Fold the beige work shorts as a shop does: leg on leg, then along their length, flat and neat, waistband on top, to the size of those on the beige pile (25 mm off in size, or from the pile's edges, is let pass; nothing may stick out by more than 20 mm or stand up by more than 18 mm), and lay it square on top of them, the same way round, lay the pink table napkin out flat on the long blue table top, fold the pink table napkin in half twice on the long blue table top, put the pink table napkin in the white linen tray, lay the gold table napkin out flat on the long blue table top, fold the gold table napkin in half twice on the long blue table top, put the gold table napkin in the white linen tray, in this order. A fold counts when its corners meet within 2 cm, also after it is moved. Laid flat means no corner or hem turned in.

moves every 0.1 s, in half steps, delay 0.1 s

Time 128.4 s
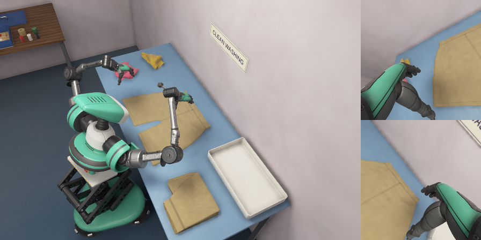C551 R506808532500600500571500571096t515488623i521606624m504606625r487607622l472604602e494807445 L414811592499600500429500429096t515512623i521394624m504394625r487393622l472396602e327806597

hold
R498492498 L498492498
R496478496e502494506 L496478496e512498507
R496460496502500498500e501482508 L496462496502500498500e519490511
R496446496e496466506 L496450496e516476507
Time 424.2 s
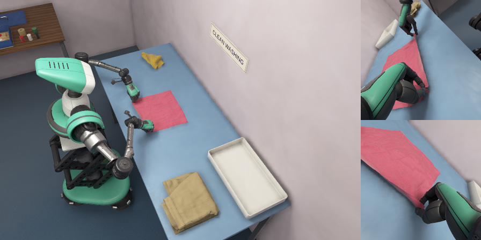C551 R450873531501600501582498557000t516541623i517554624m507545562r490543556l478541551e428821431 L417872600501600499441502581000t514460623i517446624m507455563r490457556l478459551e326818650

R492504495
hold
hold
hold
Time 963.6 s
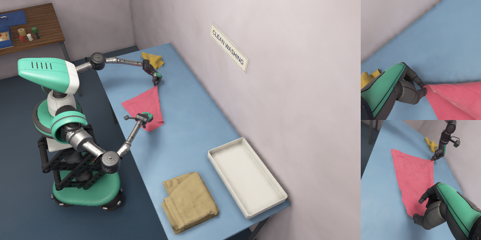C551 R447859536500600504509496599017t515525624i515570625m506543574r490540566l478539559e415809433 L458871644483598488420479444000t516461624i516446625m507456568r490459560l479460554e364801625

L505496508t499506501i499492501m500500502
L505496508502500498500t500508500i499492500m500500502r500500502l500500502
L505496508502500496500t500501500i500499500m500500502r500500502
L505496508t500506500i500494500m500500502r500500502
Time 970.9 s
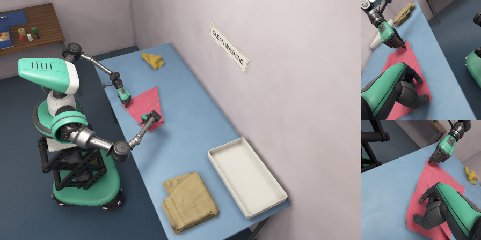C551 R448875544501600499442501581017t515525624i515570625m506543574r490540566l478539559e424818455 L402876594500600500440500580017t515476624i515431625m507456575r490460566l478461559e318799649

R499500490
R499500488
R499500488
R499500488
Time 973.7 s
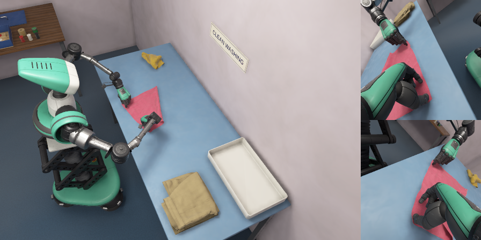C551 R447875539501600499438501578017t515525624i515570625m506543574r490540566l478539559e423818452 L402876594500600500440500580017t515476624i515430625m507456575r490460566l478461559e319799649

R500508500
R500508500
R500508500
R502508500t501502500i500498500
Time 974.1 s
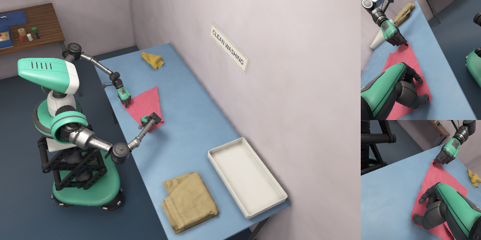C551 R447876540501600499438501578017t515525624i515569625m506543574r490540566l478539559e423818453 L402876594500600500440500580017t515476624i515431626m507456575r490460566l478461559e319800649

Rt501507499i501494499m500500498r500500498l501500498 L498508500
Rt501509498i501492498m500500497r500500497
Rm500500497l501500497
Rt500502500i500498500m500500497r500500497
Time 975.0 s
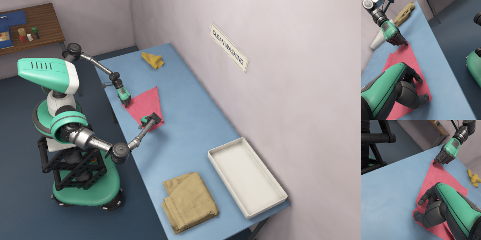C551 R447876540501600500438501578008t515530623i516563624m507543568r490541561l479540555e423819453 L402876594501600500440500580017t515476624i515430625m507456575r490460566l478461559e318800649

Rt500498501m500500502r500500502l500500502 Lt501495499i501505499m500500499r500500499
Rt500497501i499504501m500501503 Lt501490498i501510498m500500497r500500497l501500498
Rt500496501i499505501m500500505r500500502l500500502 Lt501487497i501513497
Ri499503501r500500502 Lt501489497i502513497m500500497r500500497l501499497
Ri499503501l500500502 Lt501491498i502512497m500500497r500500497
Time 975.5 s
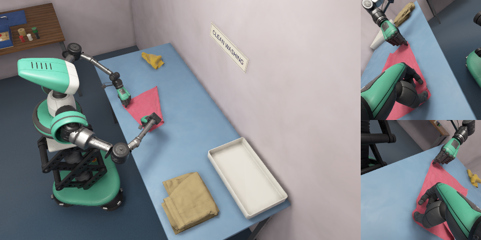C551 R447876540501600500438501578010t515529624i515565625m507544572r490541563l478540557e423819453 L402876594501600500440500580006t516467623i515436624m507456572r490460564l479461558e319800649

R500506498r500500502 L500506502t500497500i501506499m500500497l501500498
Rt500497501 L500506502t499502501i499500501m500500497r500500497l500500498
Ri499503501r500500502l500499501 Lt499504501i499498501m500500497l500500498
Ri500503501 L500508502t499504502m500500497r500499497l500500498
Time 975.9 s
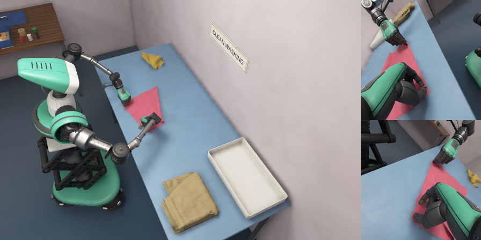C551 R447876539501600500438501578013t515527624i515566625m507543574r490541565l478540559e423818453 L402876594500600500440500580000t516461621i517444623m507456569r490460561l479460555e319800649

R502508500t500502500i501500500l501499501 Lt499504502i499497502r500499499l500500499
Rt500501500i500501500 Lt499505502i499496502m500500501r500500501l500500501
L500508502t499508502i499493502r500501504
R500508500i499500500 Lt499509502i499491502m499500508l500501505
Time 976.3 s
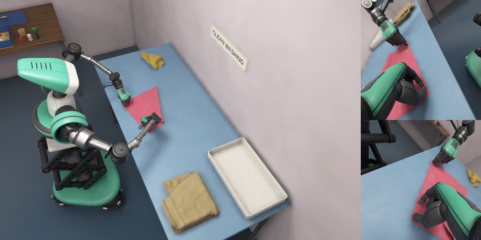C551 R447876539501600500438501578013t515527625i515566625m507543574r490541566l479539560e423819453 L402876594500600500440500580000t516463623i516443624m507456567r491459559l479460554e319800649

Rt501501499 L500508502t500509502i499491502
L500508502t500509502i499491502r500500502l500501504
Rt501502499 L500508502t500509502i499492502m500500502r500500502
Lt500508501i499492501
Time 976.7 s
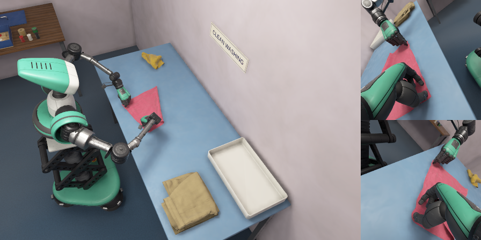C551 R447876540501600500438501578012t515528624i515565625m507543574r490541566l479539560e423819453 L402876594500600500440500580007t515469624i516438625m506456574r491460563l478461559e319800649

Rt500504499i501496499m500500499r500500499l500500499 L498508502t499507501i498493501r500500502
Rt500508498i501491498m500500497r500500497l500500497 Lt499507501i498493501
Rt501511498i502488497 L500506502t500503501i499497501
Rt501514496i502485495m500500497r500500497l501500497 Lt500497500i500502500m500500499
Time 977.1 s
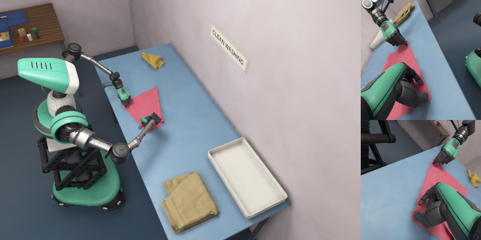C551 R447876540501600500438501578004t516533623i516561624m507543572r490540565l479539558e423819453 L402876594500600500440500580011t515472624i515435625m506456574r491460565l478461559e319800649

Ri502490497m500500497r500500497l501501497 Lt501490498i501507498m500500497r499499498l501499498
R502504498t500504499i501495499m500500497 Lt501488497i502510497r500500497
R502506498t500500501i500498500m500500497r500500497l500500498 Lt500493498i501508498m500500497l501499497
Rt500498501i500499500m500500497r499500497l500500498 L498506500t500499500i500504500m500500497r500500497
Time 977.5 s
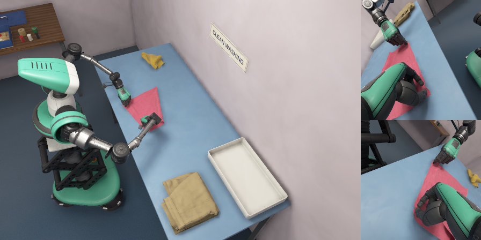C551 R447877540501600500438501578000t516539622i517556623m507543568r491540561l479540555e423819453 L402876594500600500440500580000t516463622i516439624m506456572r490460563l479460558e319800649

Rt500498501i500501501m500500497 L498508502t500502501i500502500m500500497r500500497l500500498
R502508498t500497501m500501498r499501499l500501499 L498508502i500501500m500500497l500500498
Rt499497501i499502501m500501500l500501500
Rt499496501i499503501m500500502r500501501l500500501 Lt500502500i500500501m500501500r500499500
Rt499495502i499504502m499499505r500500502l501498503 Lt500503501i500497501m500500506r500500506l500501505
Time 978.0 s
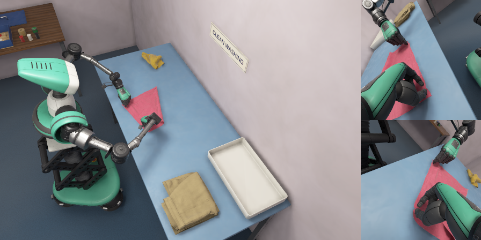C551 R447876540501600500438501578000t516538623i517556624m507544565r490541559l479541553e423819453 L402876594501600500440500580001t516464623i516440624m506456568r491460560l479460555e319800649

R502508498t499494502i499505502m499500504r500499506l501499505 Lt499504501i499498501m500500503r500500504l500501503
Rt499496501m499500507r500499506l500499505 Lt500502501i500499501m500500505r499500504l500500504
Rt500502500i500499500m500500504r500500504l500500503 Lt500498500i500503500m500500502l500500501
R502508498t500505499i500497499m500500499r500501498l500501499 Lt500492498i501508498m500500499r500499498l500499499
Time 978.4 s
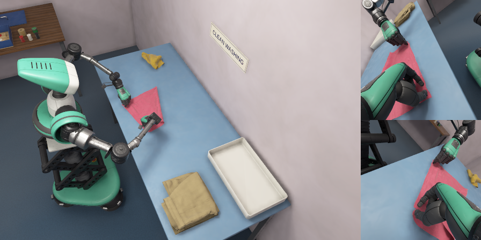C551 R447876540501600500438501578000t515535624i516557625m506544571r490540564l479539558e423819453 L402876594501600500440500580003t515466624i516439625m507457572r490460565l479461558e319800649

Rt500503500i500499500r500500497l501500497 Lt501489497i502511497m500500497r500500497l501500497
Rt500503499i500498499r500500497l501500497 L498508502t501492498i502509497m500500497r500500497
R502506498i500497499m500500497r500500497l500500498 Lm500500497r500500497l501499498
Rt501503499i501496499m500500497l500501498 Lt500497499i501508497m500500497r500500497l501500498
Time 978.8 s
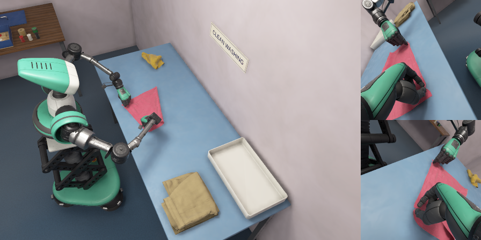C551 R447876540501600500438501578000t515538623i516557624m506544570r490540563l479539556e423819453 L402876594501600500440501580000t516459622i516443625m507457571r490460563l479461557e319800649

Rt501507498i501491497m500500497r500501498 Lt500495498i501509497m500500497l500500498
R502508498t502513495i503485494m500500497r500501498l500501498 L498508502i501508497m500500497r500500497l500500498
Rt502517493i503481492m500500497r500501497l500501498 Lt499505502i499497501m499500506r500500506l500501505
Rm500500497l500501498 Lt500498500i501504499m500500505r500500505l500500504
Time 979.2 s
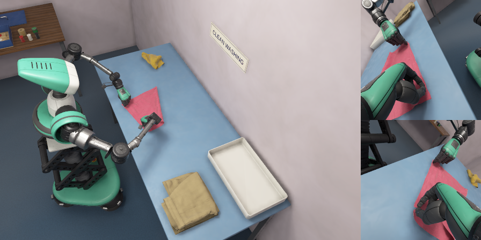C551 R447876540501600500438501578000t516541622i516556624m506544566r490541559l478541554e423819453 L402876594501600500440500580000t516457622i516446624m507456567r490460559l479460554e319800649

Rm500501498r500501498l500501498 Lt501491497i502511496m500500501r500499501l500500501
Rt502518492i504480491m500501498r500501498 Lt502484493i503516493m500500497r500500497
Rt502519492i504479490 Lt502484493i503518492m500500497r500500497
Lm500500497r500500497l501499498
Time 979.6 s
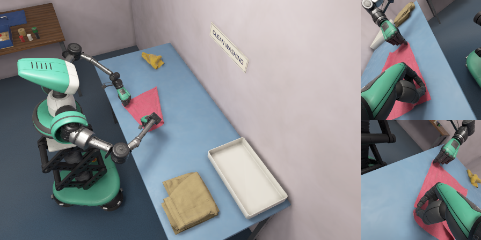C551 R447876540501600500438501578000t515541622i516556624m506545563r490542557l478542551e423819453 L402876594501600500440500580000t516455622i517446624m506457569r490460562l479460556e319800649

Lt500504502i499498501m500500505r500500505l500500503
Rr499501500 Lt500496499i498507498m500500503r500500503l500500502
R502506496i503479491 Lt499506502i496495501m500500505r500500505l500501504
Rt502517493i503480491 Lt500497499i499504499m500500501r500500501l500500501
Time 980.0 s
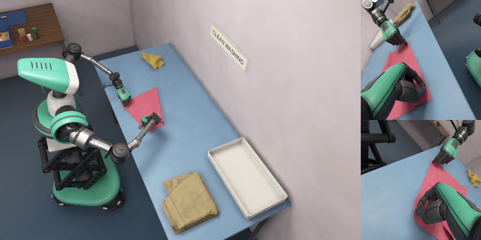C551 R447876540501600500438501578000t516542622i517556624m506545563r490543556l478542551e423819453 L402876594500600500440500580000t516457623i518446624m506457572r490460564l478460558e319800649

R502508496 Lt501489496i501511496m500500498r500499498l500500498
Rt502521491i503476489 Lt502482493i503517493r500500497l501500497
Rt503526487i504470484 Lt503474487i505526486m500500497r500500497l501499497
Rt503527486i505469483 L498508502t504473486i505528484m500500497r500500497l501499498
Rt504528485 Lt504474485i503529483m500500497l500500498
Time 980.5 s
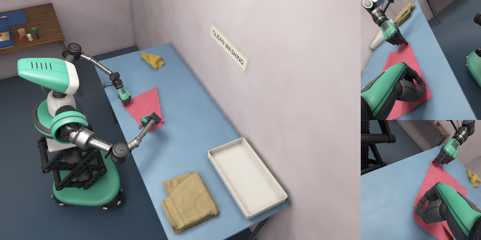C551 R447876540501600500438501578000t516542623i517556625m506545563r489543556l478542551e423819453 L402876594501600500440500580000t516455622i519446624m506457571r491460563l479461556e319800649

R502500500500500500500 L502500500500500500500t501505502i498496501m500500505r499500505l500501504
Lt502502503
hold
Lt501498501r500500501
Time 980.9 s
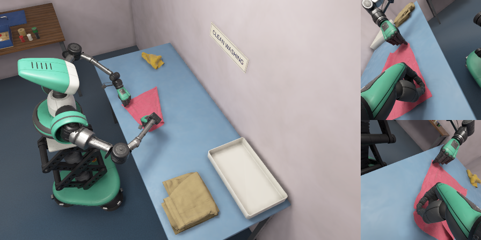C551 R447876540501600500438500578000t514545622i517552624m506545563r489543556l478542551e423819452 L402876594500600500440500580000t514455623i517445625m507457571r490460563l479461557e319800649

Lt501495499i500503499
Lt502484493i503516494m500500498r500500498l500500499
Lt504473486i505527487m500500497r500500497l500500497
R500494500 L500496500t505469482i506531483m500500497l501500497
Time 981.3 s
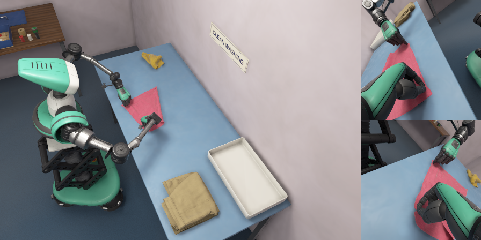C551 R447876540501600500438501578000t514545621i517553624m506545563r489543556l478542551e423819453 L402876594501600500440500580000t515454624i516443625m507457574r490460566l479461559e319800649

R500486500 L498488500t505470482m500500497r500500497
R500482500 L500482500t506471483m500500497r500500497l501499498
R498482500r500500499 L500480500m500500497l501500498
R498484500t501494503i499504502m500499508r501498507l501498506 L500482500m500500497r500500497l500500498
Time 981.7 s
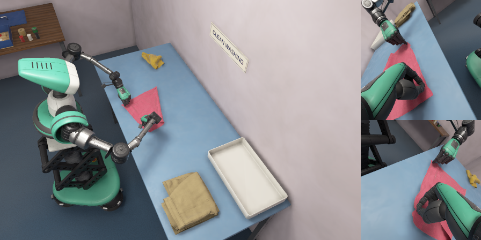C551 R447874540501600500438501578000t514545621i517553624m506545563r489543556l478542551e423818452 L402874594500600500440500580000t512451623i517445625m507457570r490460562l479461556e318799649

R500488500t501498503i499500502m500499511r501497510l501497509 L500488500m500500497l500500498
Rm500499510 Lm500500497r500499497l500500498
Ri501495500 Lt507472483i506529483m500500497l500499498
Rt502514495i503484494m499500500r500500499l500500499 Lt505480488i504522489
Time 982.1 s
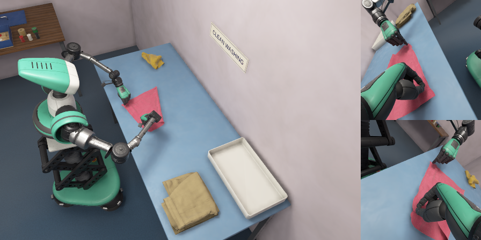C551 R447871540501600500438501578000t514542624i516555626m506544573r490540565l479539559e423817452 L402872594501600500440500580000t512451623i517445625m507456567r490460559l479460553e317799649

R500498500t502511496i502487495m500500499r500500499 L500498500t505484490i504519491m500500499
R500496500t501506498i500496498l500500499 Lt504495496i503510497m500501503r500500502l501501502
R500496500t501497499i499508501m500500501r500500501l500500501 L500498500t502513500i500494501m500500508r500501506l500501505
R500496500t501491500i499511501m500500501 L500498500t502519501i500488502m500501507
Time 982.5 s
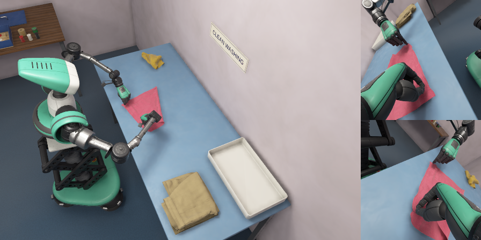C551 R447871540501600500438501578000t514541625i517551626m506543573r490540565l479539558e423817452 L402871594500600500440500580000t512453622i516445624m507456565r490459558l478460552e317799649

R500496500498500500500t501493500i500506500 L500496500m500500504
R500494500t500490500i499507499 L500496500500500502500t500515501i499487501m500500502r500500502l500500502
Rt500489500i499510499 Lt500510501i499490501m500499502r500500502
Rt500489500i499512500 Lt500506501i499493500r500500502l501500502
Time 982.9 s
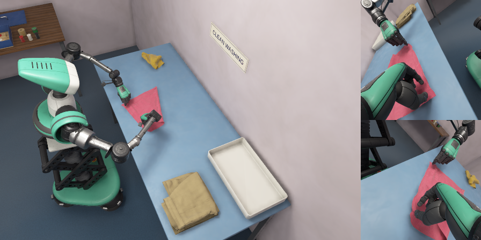C551 R447870540501600499438501578003t515534624i516560626m506544574r490540566l478539560e423817452 L402871594500600500440500580013t515473623i516433626m507457572r490460564l478461557e318798649

Li499498500
hold
Li500501499l500500501
Lt500499500i500501499
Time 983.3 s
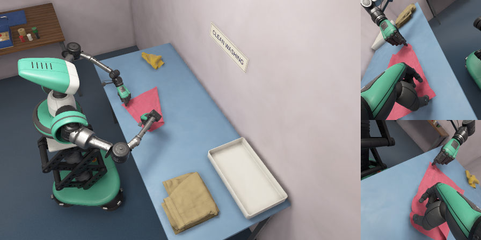C551 R447870540501600499438501578020t515523624i515572626m506544574r490540566l478539560e423817452 L402871594500600500440500580022t514479624i515427626m507456574r490460566l479461559e318798649

hold
Li500501500
hold
Lt501499500i500501500
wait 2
L500500498
L502502494502498500500
L503506492502496500500
L505506490500494500500
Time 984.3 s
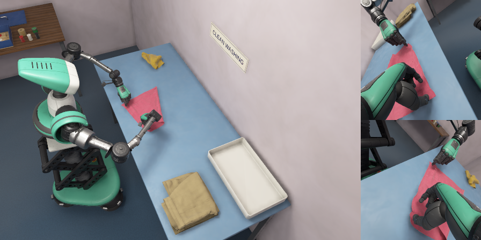C551 R447870540501600499438501578020t515523624i515572626m506544574r490540566l478539560e423817452 L402871594500600500440500580020t515477624i515429625m507456574r490460566l479461560e318798649

L505508490500490500500
L503512490502488500500
L502512494
L500512498
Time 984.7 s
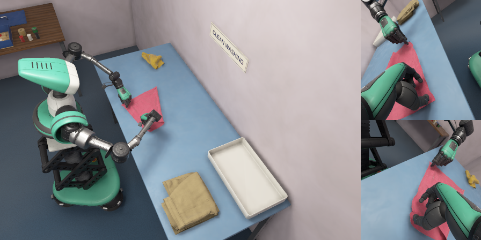C551 R447870540501600499438501578020t515523624i515572626m506544574r490540566l478539560e423817452 L404873592499600501435499576020t515477624i515429625m507456574r490460566l479461560e320798649

L500510500
L500508500
hold
hold
